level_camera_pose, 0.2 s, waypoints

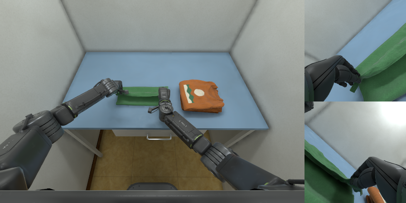R 52 635 512, 0 78 62, -1 -62 78, 0, tips 12 33 105, 14 43 105, 4 40 106, -10 38 102, -23 40 92. L -190 635 522, 0 100 9, 0 9 -100, 0, tips 12 -33 106, 17 -45 106, 4 -44 108, -10 -38 102, -24 -40 92. Base. Head 0 54. Camera 1498, 0 82 58, 100 0 0
R513659378500578562499438578000t500500500i500500500m500500500r500500500l500500500 L452659381500600509500509400000t500500500i500500500m500500500r500500500l500500500 B500500500 E500500

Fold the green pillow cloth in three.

R513660375500579562500438579000t502517494i502488495m500494497 L453661378500600503500503400000t503477492i500514495m500510495
